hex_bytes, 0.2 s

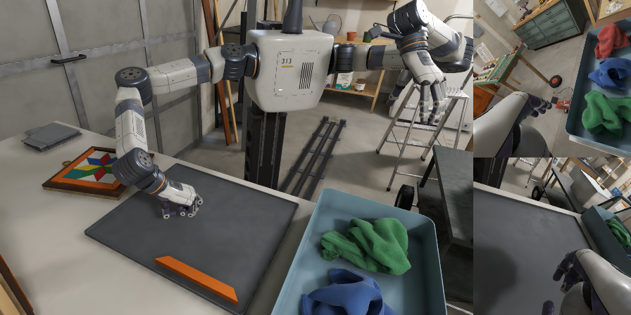R -137 558 599, 0 100 0, 94 0 34, 19, tips 17 23 107, 17 70 108, 7 44 74, -10 40 66, -22 39 59. L 434 249 662, 0 100 0, -26 0 97, 96, tips 15 12 123, 21 -106 124, 4 -106 125, -13 -107 122, -28 -104 102. Base. Camera 608, 1 52 86, 100 -3 0

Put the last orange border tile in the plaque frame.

800800800800800800CC38008008008008008008008008008008008008008008008008008008008008000008008008008008008008008008008008008008008008008008008F3
